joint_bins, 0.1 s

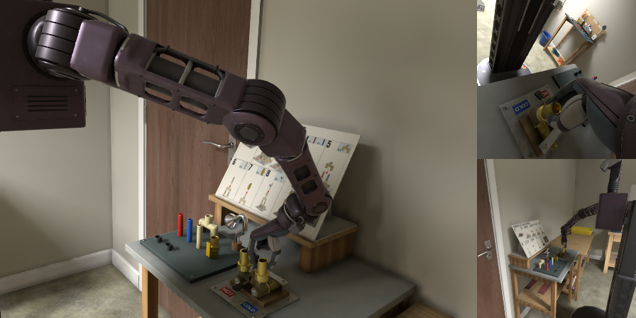R joints 72 42 -124 58 -33 61 52, 438 -253 82, 0 0 -100, -43 90 0, 17, tips 12 23 104, 20 53 105, 5 52 105, -8 34 53, -18 33 49. Torso joints 833. Base. Camera -124 -842 513, 61 76 -23, 79 -62 6

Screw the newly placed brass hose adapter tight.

129 140 128 147 133 100 151 7 128 128 128 128 128 128 128 128 128 128 128 128 128 128 127 128 128 128 128
